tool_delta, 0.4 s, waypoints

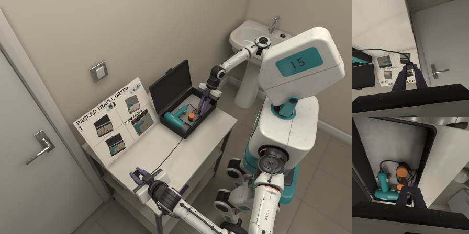R 166 1031 871, -31 87 -38, 78 0 -63, 15. L -147 883 411, -55 57 61, -74 1 -68, 23. Base. Camera 1106, 2 78 63, 100 -2 0

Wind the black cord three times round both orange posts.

R457505467500500500500 L512520511499500500477 B500500500
